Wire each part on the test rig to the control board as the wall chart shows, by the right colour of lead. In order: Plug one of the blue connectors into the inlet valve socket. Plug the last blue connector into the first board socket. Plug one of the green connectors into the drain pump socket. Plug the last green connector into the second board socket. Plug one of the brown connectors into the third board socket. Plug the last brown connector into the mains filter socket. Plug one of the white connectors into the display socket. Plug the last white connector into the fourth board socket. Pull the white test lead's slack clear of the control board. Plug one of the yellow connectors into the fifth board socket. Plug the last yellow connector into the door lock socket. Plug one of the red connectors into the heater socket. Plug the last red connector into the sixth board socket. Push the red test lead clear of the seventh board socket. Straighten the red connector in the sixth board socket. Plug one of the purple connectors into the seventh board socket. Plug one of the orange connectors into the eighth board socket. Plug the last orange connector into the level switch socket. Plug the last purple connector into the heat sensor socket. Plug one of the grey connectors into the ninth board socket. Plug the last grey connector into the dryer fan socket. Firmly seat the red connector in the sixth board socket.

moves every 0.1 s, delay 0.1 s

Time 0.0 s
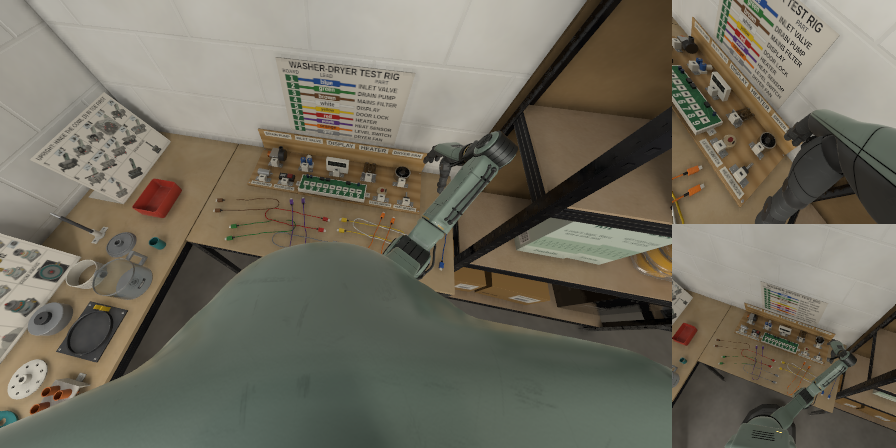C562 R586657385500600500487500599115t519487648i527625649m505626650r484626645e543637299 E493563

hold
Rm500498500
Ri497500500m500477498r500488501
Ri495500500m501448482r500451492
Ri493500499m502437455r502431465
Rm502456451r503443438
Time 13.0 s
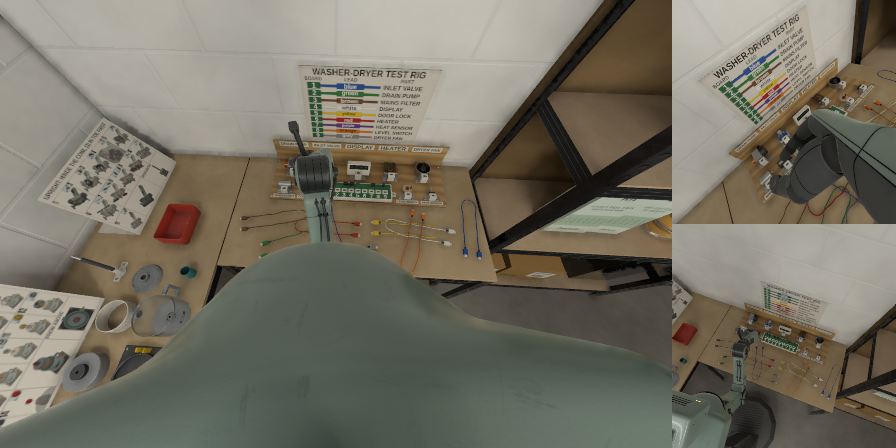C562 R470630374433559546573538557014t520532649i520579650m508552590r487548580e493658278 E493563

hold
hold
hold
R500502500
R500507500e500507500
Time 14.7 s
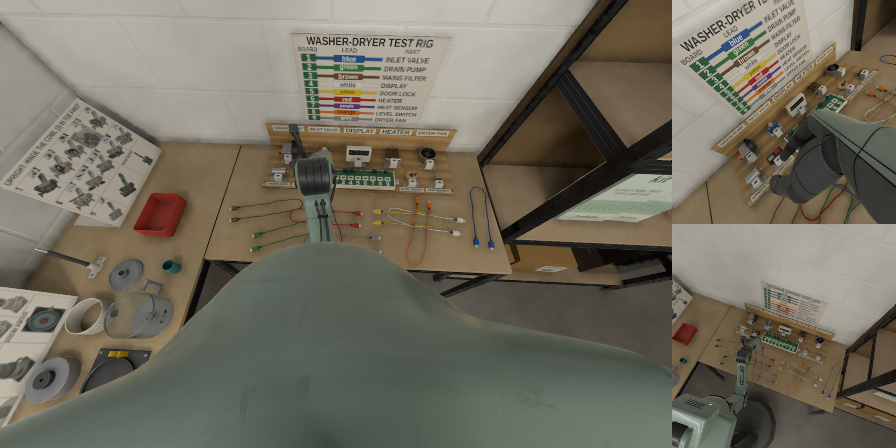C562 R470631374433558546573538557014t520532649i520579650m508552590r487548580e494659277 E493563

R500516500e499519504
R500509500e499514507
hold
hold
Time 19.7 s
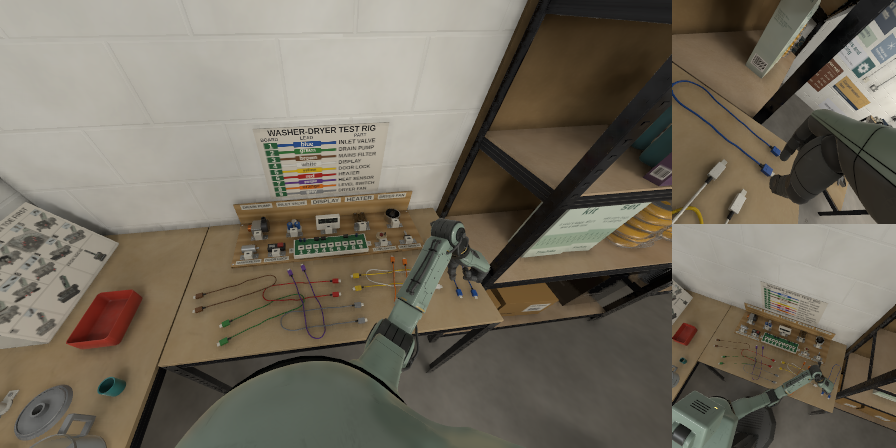C546 R612676354499599487600500497014t520532649i520579650m508552590r487548580e533646293 E483546

R510525491
R501520497
R499513500
R500507500
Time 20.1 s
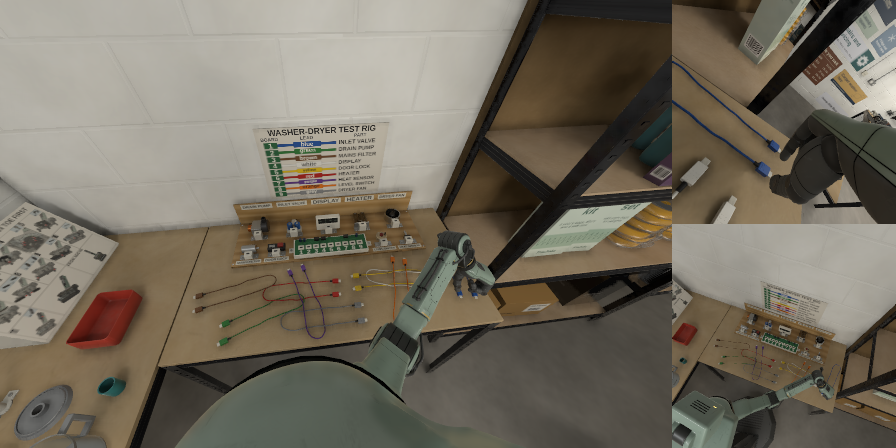C546 R615685351499599486600500496014t520532649i520579650m508552590r487548580e533647291 E483546

hold
hold
hold
hold
R499506505
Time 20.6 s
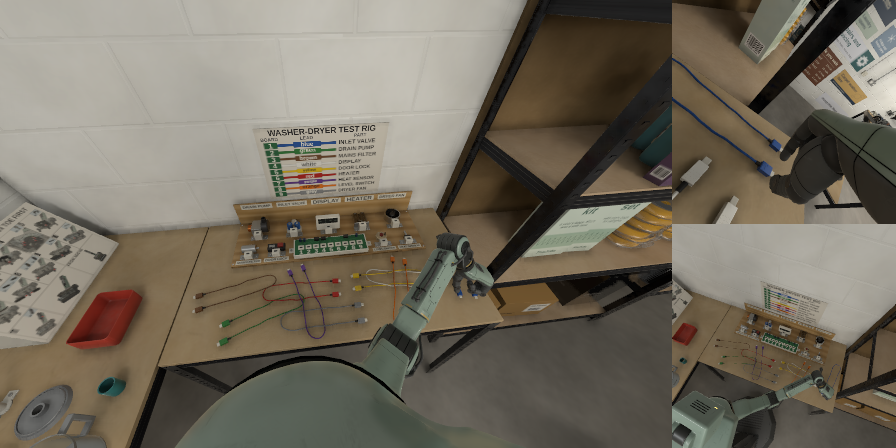C546 R615685351500599486600500496014t520532649i520579650m508552590r487548580e532648291 E483546

R500512509
R501514508
R500514504
R500511502
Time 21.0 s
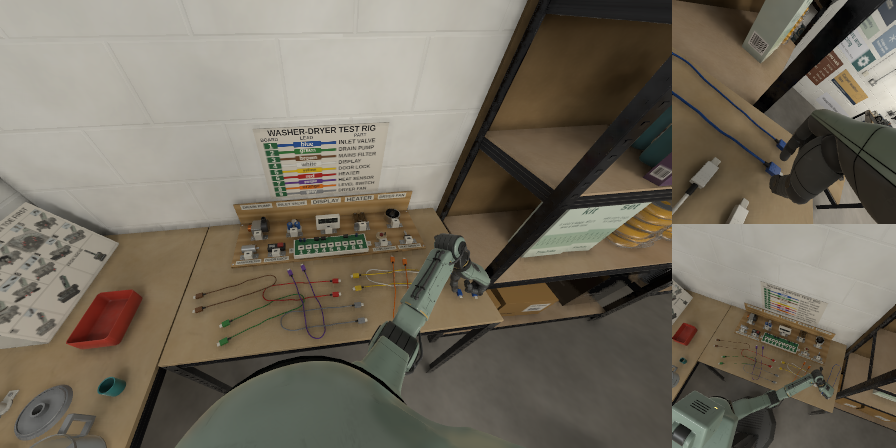C546 R615690354499599486600500496014t520532649i520579650m508552590r487548580e533647292 E483546

R500507500
R500503500
hold
Rt500502500
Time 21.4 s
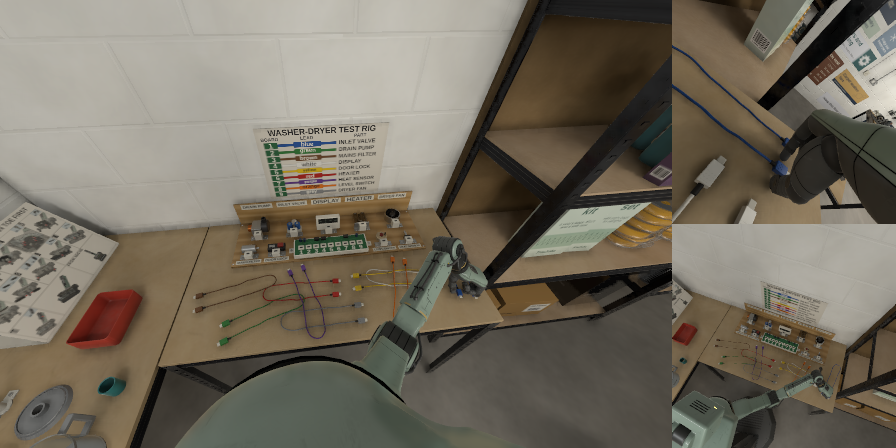C546 R615693355500599486600500496014t519533649i520580650m508552590r487548580e533647292 E483546

hold
Rt500506499i500497499m500500499r500500498
Rt501510498i501493499m500499496r500500496
R501502499t501511497i501491498
Rm500500496r500500496
Ri501495499m500500496r500500497
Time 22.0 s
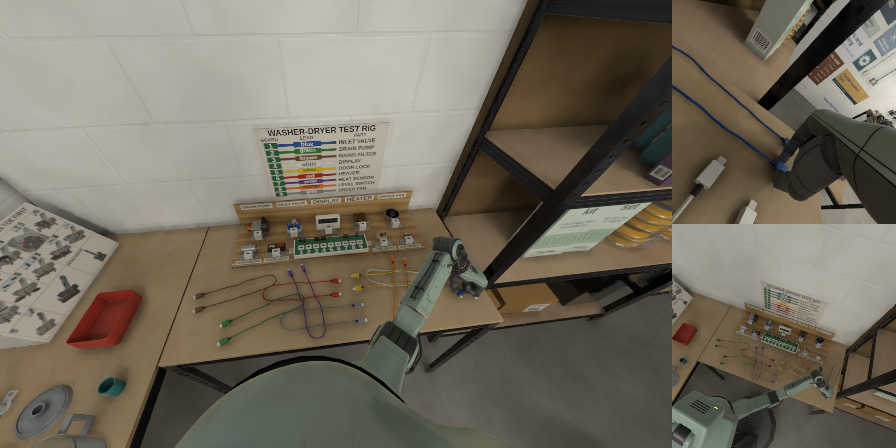C546 R615693354500599486600500496002t520542647i521573648m508552586r487548576e533647292 E483546

Rm500500496r500500497
R498501500m500500496r500500497
Rt500504500m500500496r500501497
Ri500495499m500500496r500501497
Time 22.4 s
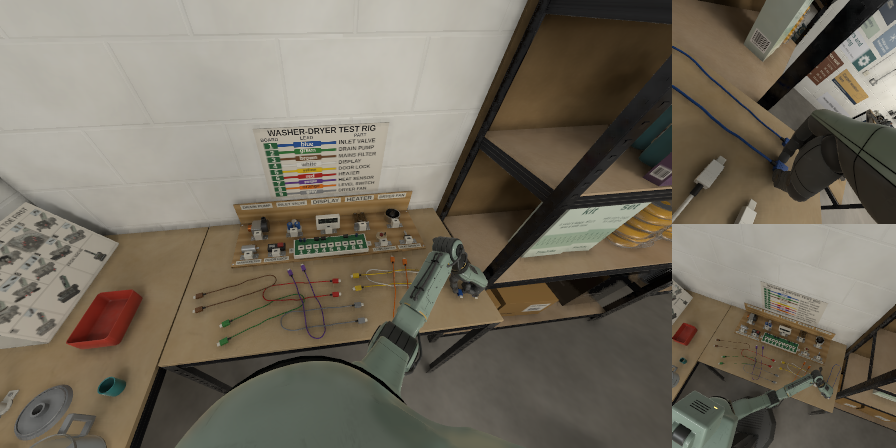C546 R615693355500599486600500496002t520541647i522573649m508552580r487549572e532647292 E483546

R500500499500499501500t500505499m500500497r500501497
R502494495500496501500t501506499i501494499m500501498
R505487489500492500500t501505499i501495499m500501498r500501498
R511487478500484500500t500502500i500498500m500502499r499502499
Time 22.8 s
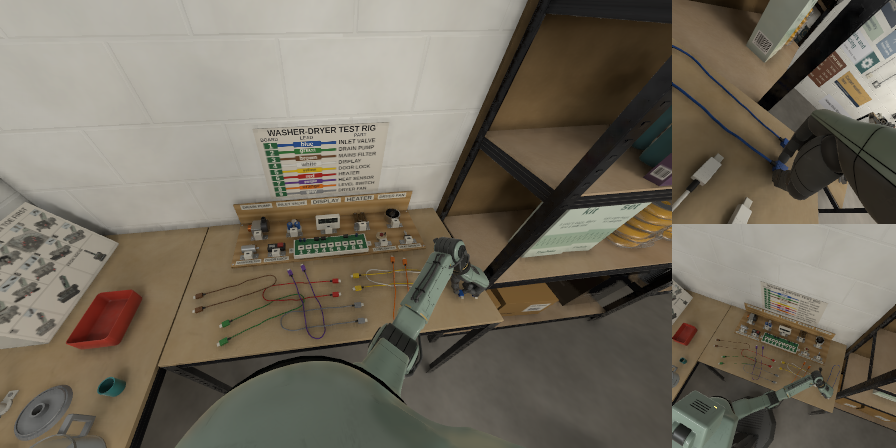C546 R616690352500599486600500502002t520542648i522573649m508553577r487550568e532648289 E483546

R516493468500476500500t500501500i500499500m500501501r500501501
R518499463500473500500t500503499i500497499m500500502
R517504465500475500500t501504499i501496499r500500501
R512510476501483500500t501505498i501495498m500500499r500500499
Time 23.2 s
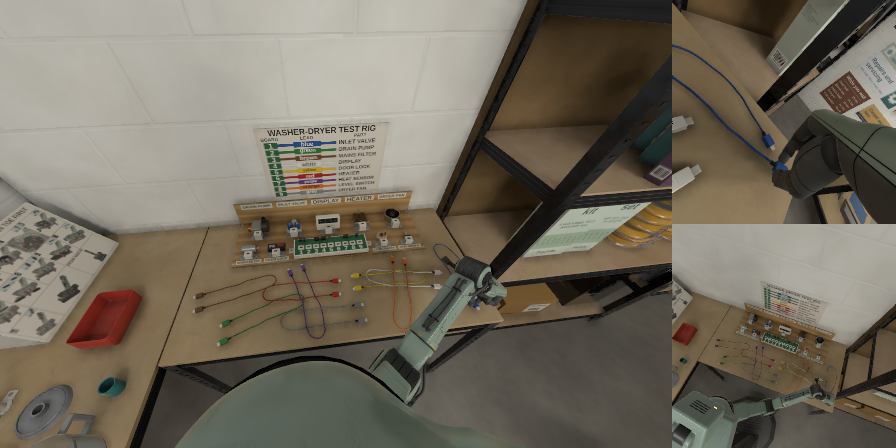C546 R624689338505599487592500539003t520541648i521573649m508553578r487551569e532655276 E483546

R505514488501492500500t501506498i501494498r500501499
R502510496500497500500t501507498i501493498r500501499
hold
R500501499t500506499i500495499r500500499
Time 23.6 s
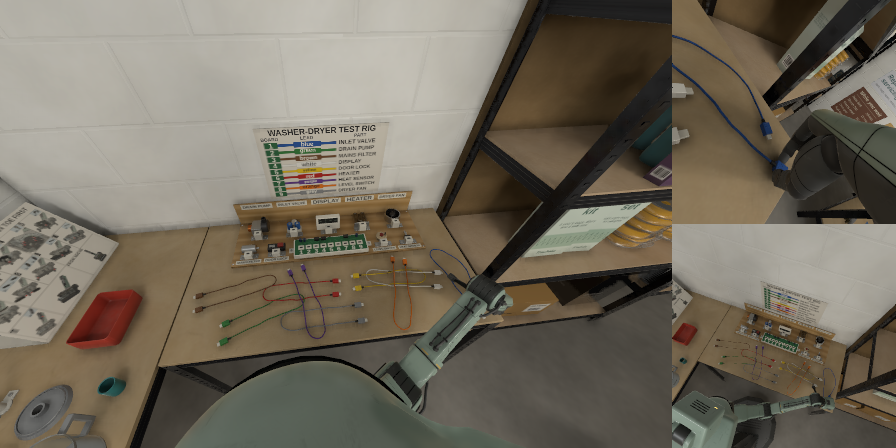C546 R625693335506599488589500546002t520542648i521572649m508554576r487552568e531656272 E483546

Rt501507498i501494498
Rt500504499i500497499
Rt500501500i500499500
Rt500499500i501500500r500500501
Ri500501500
Rt500499500
Rt500499500i499501500
R499501501t500498500i499502500
Ri500502500
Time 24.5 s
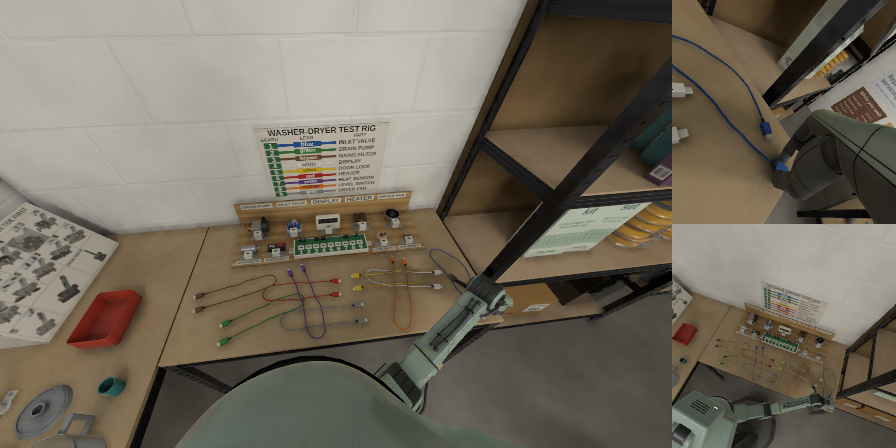C546 R625693335506599488589500546005t520540648i521574649m508554576r487552568e531656272 E483546

R500499500i500502500
R500487500499500500500
R500474502497501499500t500498500i500502500m500500501r500500501
R499465505488503495500t500497501i500501501m500500502r500498505
